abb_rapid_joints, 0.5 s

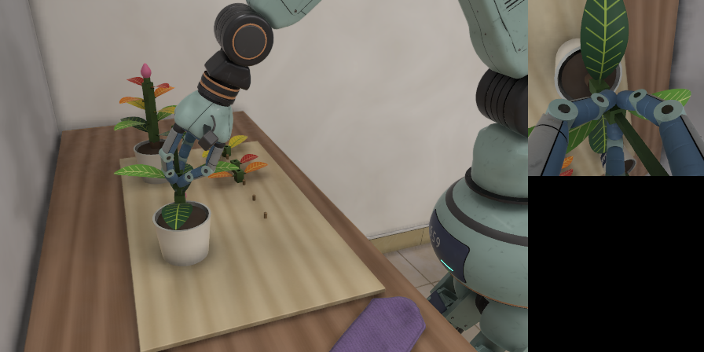R joints -4 19 104 -10 23 39, 574 30 175, 44 -3 -90, 80 -43 41, 12, tips 0 -8 147, 6 5 146, -24 12 147. Torso joints 278. Base. Camera 496 677 499, -9 -89 -45, -100 10 0
MoveAbsJ [-4.4,19.4,104.2,-10.2,22.9,38.8], vmax, fine, tool0;
g_MoveTo 12.2;
Set_thumb [0.0,-7.7,147.0];
Set_index [6.2,4.9,146.4];
Set_middle [-23.7,12.3,147.4];
Set_torso [278.3];
Set_base [0.0,0.0,0.0];

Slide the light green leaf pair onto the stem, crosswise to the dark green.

MoveAbsJ [-4.4,20.8,105.3,-11.3,20.3,40.0], vmax, fine, tool0;
g_MoveTo 0.0;
Set_thumb [0.0,-6.9,146.4];
Set_index [4.4,4.1,145.4];
Set_middle [-22.2,11.9,146.3];
